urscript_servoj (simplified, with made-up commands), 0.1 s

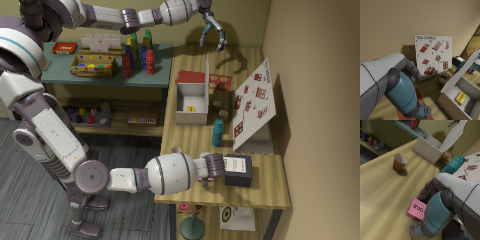R joints 60 32 -53 66 91 -75 -77, 734 -176 20, 0 1 -100, -7 100 1, 69, tips 21 13 153, 30 102 155, 5 102 155. L joints 49 48 -6 55 97 -89 -22, 699 557 213, -22 -67 -71, -95 31 0, 78, tips 22 -9 153, 30 -107 155, 6 -107 154. Torso joints 547. Base. Camera 737 -1114 1279, -9 71 -70, 99 12 0
right: servoj([1.0530, 0.5602, -0.9290, 1.1469, 1.5889, -1.3054, -1.3460])
right: rq_move(108)
right: set_thumb([0.021, 0.013, 0.153])
right: set_index([0.030, 0.102, 0.155])
right: set_middle([0.005, 0.102, 0.155])
left: servoj([0.8517, 0.8429, -0.1020, 0.9520, 1.6853, -1.5529, -0.3767])
left: rq_move(87)
left: set_thumb([0.022, -0.009, 0.153])
left: set_index([0.030, -0.107, 0.155])
left: set_middle([0.006, -0.107, 0.154])
set_torso([0.547])
set_base([0.000, 0.000, 0.0000])

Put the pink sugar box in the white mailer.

right: servoj([1.0523, 0.5603, -0.9267, 1.1464, 1.5920, -1.3054, -1.3489])
right: rq_move(121)
right: set_thumb([0.021, 0.019, 0.153])
right: set_index([0.030, 0.100, 0.155])
right: set_middle([0.005, 0.099, 0.155])
left: servoj([0.8533, 0.8431, -0.1020, 0.9525, 1.6853, -1.5532, -0.3760])
left: set_thumb([0.022, -0.008, 0.153])
